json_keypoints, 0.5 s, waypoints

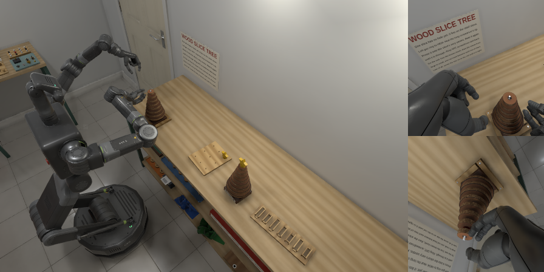R 518 83 280, 97 22 -3, -6 12 -99, 18, tips 15 30 125, 24 63 126, 6 63 125, -10 41 66, -21 39 59. L 551 201 362, -4 -40 -91, -100 9 0, 20, tips 15 -22 124, 15 -71 126, 7 -43 74, -10 -40 66, -22 -39 60. Base. Camera 39 -1077 1253, 42 51 -75, 77 -64 0
{"right": {"points": [400.6, 56.5, 283.0, 518.6, 80.9, 298.6, 516.4, 85.7, 260.8], "thumb": [14.6, 30.2, 124.9], "index": [24.2, 63.3, 125.6], "middle": [6.1, 63.4, 125.3], "ring": [-10.3, 40.5, 65.7], "little": [-21.2, 39.1, 59.2]}, "left": {"points": [555.2, 248.9, 472.1, 530.7, 202.4, 362.4, 570.5, 198.9, 362.3], "thumb": [15.2, -22.3, 124.5], "index": [15.3, -71.2, 125.7], "middle": [6.6, -43.2, 74.2], "ring": [-9.9, -40.0, 66.0], "little": [-21.5, -39.0, 59.7]}, "base": [0.0, 0.0, 0.000]}

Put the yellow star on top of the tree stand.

{"right": {"points": [444.0, -62.8, 368.9, 563.0, -77.1, 349.0, 554.2, -55.9, 318.2], "thumb": [14.6, 30.3, 124.9], "index": [24.2, 62.9, 125.6], "middle": [6.1, 63.5, 125.3], "ring": [-10.3, 40.3, 66.4], "little": [-20.7, 39.1, 59.4]}, "left": {"points": [555.5, 249.0, 471.4, 530.9, 202.6, 361.7, 570.8, 199.0, 361.6], "thumb": [15.4, -22.7, 124.4], "index": [15.3, -71.0, 125.7], "middle": [6.6, -43.4, 73.7], "ring": [-10.0, -39.8, 65.4], "little": [-21.3, -39.1, 59.7]}}
